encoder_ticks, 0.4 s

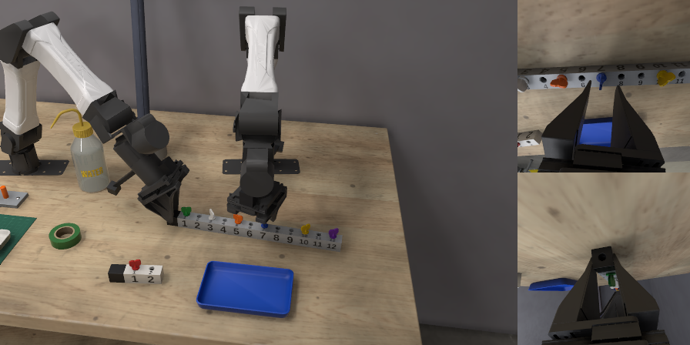R joints 59 21 109 13 80 -14, 278 95 20, 15 59 -79, -97 24 -1, 25. L joints 3 8 110 62 90 -25, 325 303 60, 1 0 -100, 47 88 0, 33. Camera 1117 256 710, -82 3 -57, 3 100 1
2714,2283,3292,2200,2953,1885,25,2085,2142,3296,2749,3069,1763,33

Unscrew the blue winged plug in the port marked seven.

2714,2283,3292,2200,2953,1885,14,2083,2153,3330,2703,3069,1827,33
